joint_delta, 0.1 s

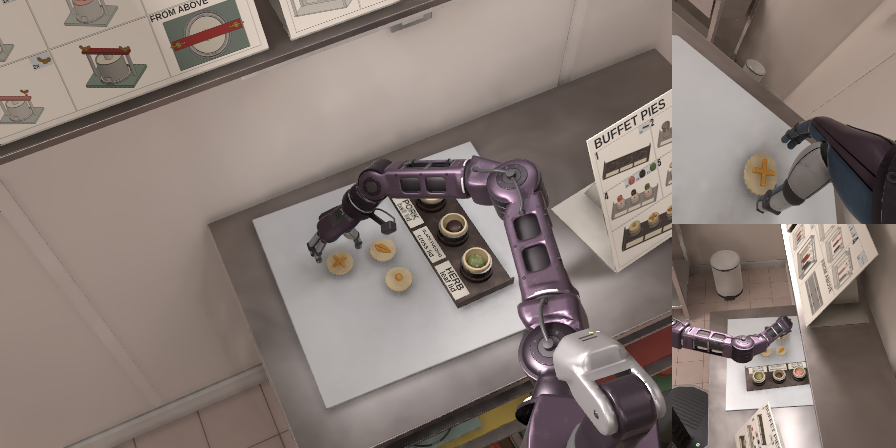R joints 68 85 -87 75 122 -43 -50, 445 -497 67, 0 0 -100, 93 38 0, 69, tips 12 -2 105, 19 81 105, 5 80 106, -9 34 55, -18 33 50. Torso joints 685. Base. Camera 239 305 1374, 14 -55 -83, -99 -12 -9

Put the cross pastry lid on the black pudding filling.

R468483491482533532465499t500500500i500500500m500500500r500500500l500500500 B500500500
